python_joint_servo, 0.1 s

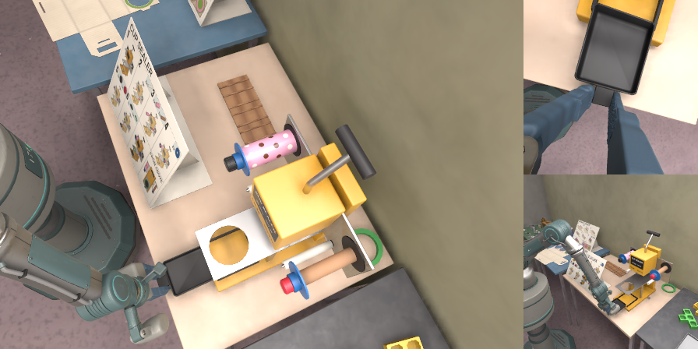R joints 71 51 102 38 23 87, 278 -531 802, 27 -5 -96, -21 -98 0, 28. Torso joints 210. Base. Camera 394 -692 1763, 27 26 -93, 80 -59 7
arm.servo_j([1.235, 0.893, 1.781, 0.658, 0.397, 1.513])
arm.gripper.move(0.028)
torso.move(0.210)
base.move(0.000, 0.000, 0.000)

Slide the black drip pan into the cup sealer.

arm.servo_j([1.228, 0.895, 1.775, 0.658, 0.399, 1.519])
arm.gripper.move(0.020)
